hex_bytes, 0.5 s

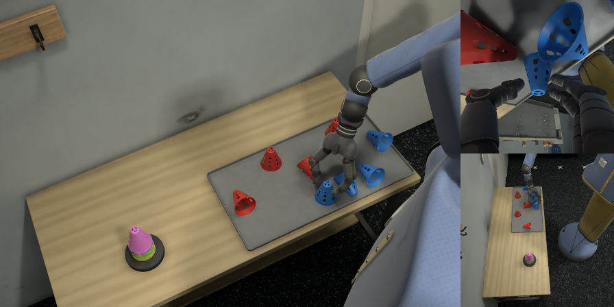R 193 1497 973, -29 85 -44, 82 -1 -57, 49, tips 0 -36 176, 15 35 178, -15 35 178. Base. Camera 1570, -6 80 59, 100 8 0

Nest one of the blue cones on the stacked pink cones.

81D801839809801808B5980082E8008007CF8018007D7801800800800
